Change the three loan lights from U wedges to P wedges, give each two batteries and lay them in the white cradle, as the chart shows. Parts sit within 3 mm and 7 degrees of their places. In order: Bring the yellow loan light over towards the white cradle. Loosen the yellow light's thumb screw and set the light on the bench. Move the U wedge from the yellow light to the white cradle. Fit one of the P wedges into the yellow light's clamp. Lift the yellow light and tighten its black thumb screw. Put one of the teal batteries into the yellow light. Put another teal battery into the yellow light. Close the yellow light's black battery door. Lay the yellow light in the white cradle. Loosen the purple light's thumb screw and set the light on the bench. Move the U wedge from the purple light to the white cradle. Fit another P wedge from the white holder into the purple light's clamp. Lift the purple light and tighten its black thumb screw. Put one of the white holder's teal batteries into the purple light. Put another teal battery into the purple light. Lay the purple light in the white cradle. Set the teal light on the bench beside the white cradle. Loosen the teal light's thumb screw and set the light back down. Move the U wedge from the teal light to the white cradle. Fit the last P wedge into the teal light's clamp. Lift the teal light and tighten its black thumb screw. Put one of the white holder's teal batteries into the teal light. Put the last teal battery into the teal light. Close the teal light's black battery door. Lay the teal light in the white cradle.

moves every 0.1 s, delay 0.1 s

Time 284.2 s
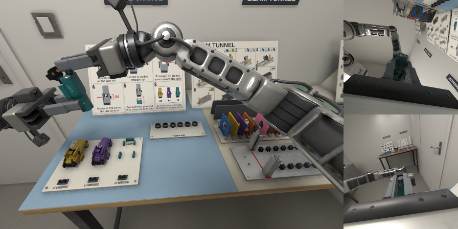C536 R443524326402516491491501600015e561543311 L449544324599487510490500600028e379562249

R499505500
R500504500
hold
R501501500500500500510
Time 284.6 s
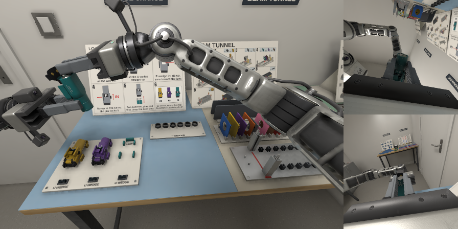C536 R443526326402519490490501599015e560543311 L448544324599487510490500600028e379562249

R500500499500500500507
hold
R500500500
hold
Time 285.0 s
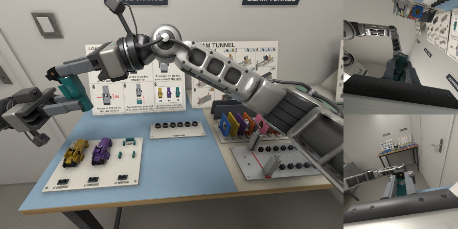C536 R443526326402519490490501599022e560543311 L448544324599487510490500600028e379562249

hold
R500498500500500499500
R501490500501500492500
R501481499502500484478
R497483498503500475500
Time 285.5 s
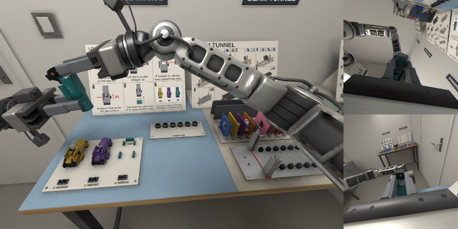C536 R443525326403523490490501599022e560540311 L449544324599487510490500600028e379562249

R494492496503500468500
R492498495504500464500
R491500495504500465500
R485504495503500473500
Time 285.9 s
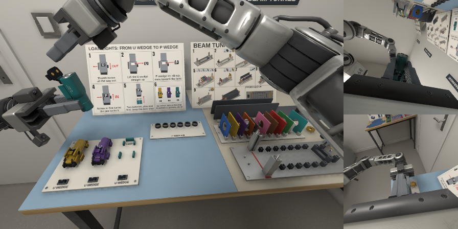C536 R441520325422562491490501599000e547515309 L449544324599487510490500600028e379562249

R480509495502500483500
R485513498501500492500
R495513500
R504506501
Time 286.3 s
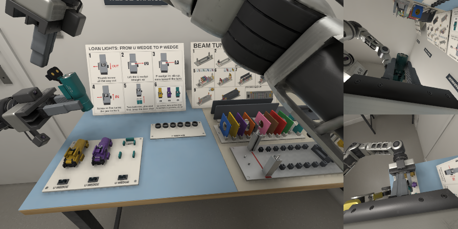C536 R434524323443582493490501599000e528506301 L449544324599487510490500600028e379562249

R509498501
R511494501
R513495502
R513497502
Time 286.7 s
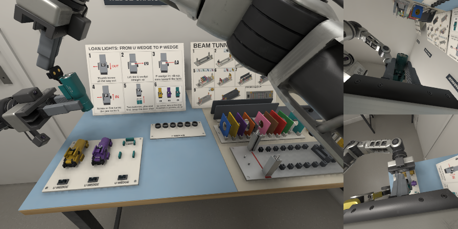C536 R437524323442582494490501599000e532506303 L449544324599487510490500600028e379562249

R513500501
R511502501
R510504501
R508505501
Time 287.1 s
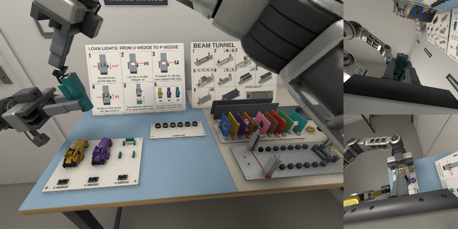C536 R443524324442581494490501599000e538507305 L448544324599487510490500600028e379562249

R506506500
R503505500
R502504500
hold
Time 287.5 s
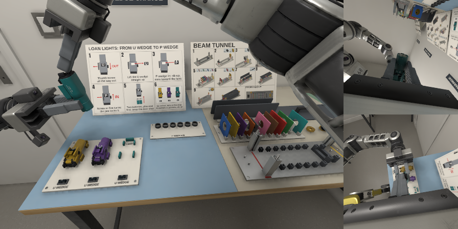C536 R445526324442581494490501599000e540508306 L448544324599487510490500600028e379562249

R501500500
R502494500
R504488501
R505485501
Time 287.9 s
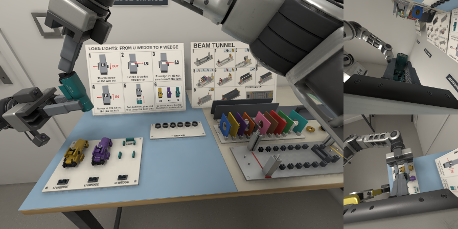C536 R446525324442581493490501599000e541507305 L449544324599487510490500600028e379562249

R505487500
hold
hold
R500500500
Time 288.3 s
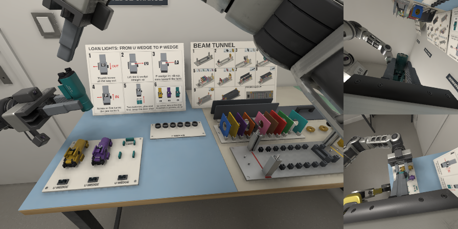C536 R448520324442581494490501599000e541505305 L448544324599487510490500600028e379562249

hold
R502499500
R514497501
R529496502 L501501500501501501500
R541503502500501502500 L504505500505505507500e507504512
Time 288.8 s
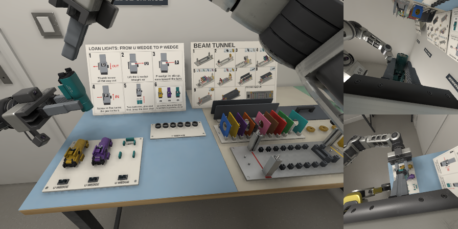C536 R454519325442582494490501600000e547506306 L449544324599487509491499600028e379562250

R545513500500501505540 L508511501511510513500e514507524
R544525498499500506500 L511516502516514518500e516501533
R541532496499500507500 L512520502518517522500
R539535495499500508500 L511521503519518524500
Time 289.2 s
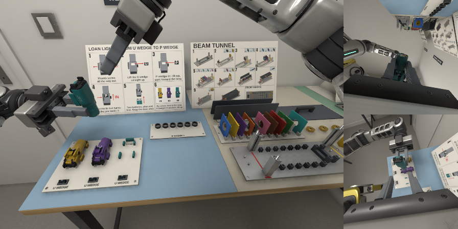C536 R472529324436576494491500600040e571516308 L452551325599512490513479597028e385562262

R539535495499500508500e554533489 L510521503520519524500
R538535495499500508500 L509521504520519524500
R537533495499500508500 L508521505520518524500
R531527496499500506500 L508521506520518524500
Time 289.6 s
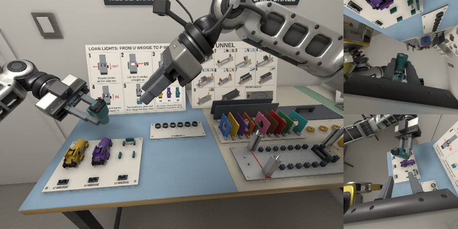C536 R488543322426567494492500600040e592530301 L456560327582551473549463579028e393555275

R523520497499500504500 L508521506520518524500
R512511498500500502500 L507520507520518524500
R504504499 L506520508520518524500
L506519508519518524500e511477514
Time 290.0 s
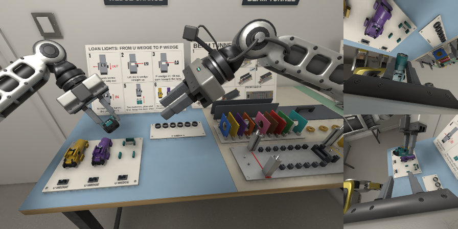C536 R495549321424564494492500600040e600535297 L459569330550583475580467550028e400549284

L506518509519518523500e510477512
L506516510520519523500
L506517510519518523500
L505524509516515519500
